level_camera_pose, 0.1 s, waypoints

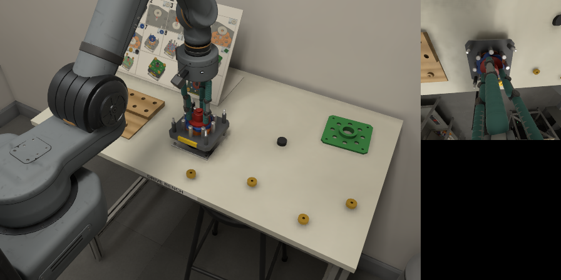R -30 681 822, 0 100 0, 98 0 21, 41. Base. Camera 781, 0 69 73, 100 0 0
R493670455500600500598500521041 B500500500

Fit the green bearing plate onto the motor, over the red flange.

R493661455499600500598501521041
